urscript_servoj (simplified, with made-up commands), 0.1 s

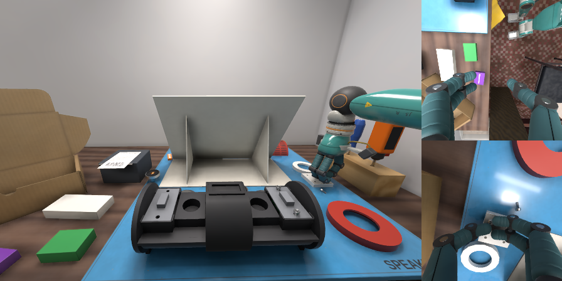R joints 48 52 -26 67 -120 95 88, 519 -424 827, -1 0 -100, -21 98 1, 0, tips 0 -9 129, 12 9 131, -12 6 129. L joints 84 82 -71 126 -82 84 -127, 359 260 985, 0 0 -100, -99 15 0, 53, tips 0 36 146, 12 -35 146, -12 -34 147. Torso joints 485. Base. Head -9 19. Camera 200 -15 1084, 93 -15 -32, -16 -99 0
right: servoj([0.8378, 0.9099, -0.4589, 1.1767, -2.0875, 1.6582, 1.5401])
right: rq_move(255)
right: set_thumb([0.000, -0.009, 0.129])
right: set_index([0.012, 0.009, 0.131])
right: set_middle([-0.012, 0.006, 0.129])
left: servoj([1.4619, 1.4339, -1.2414, 2.1950, -1.4397, 1.4637, -2.2119])
left: rq_move(148)
left: set_thumb([0.000, 0.036, 0.146])
left: set_index([0.012, -0.035, 0.146])
left: set_middle([-0.012, -0.034, 0.147])
set_torso([0.485])
set_base([0.000, 0.000, 0.0000])
set_head([-0.1636, 0.3287])

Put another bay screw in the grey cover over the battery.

right: servoj([0.8404, 0.9130, -0.4575, 1.1801, -2.0846, 1.6641, 1.5413])
right: rq_move(254)
right: set_thumb([0.000, -0.007, 0.128])
right: set_index([0.012, 0.006, 0.129])
left: rq_move(147)
left: set_thumb([0.000, 0.035, 0.146])
left: set_index([0.012, -0.034, 0.146])
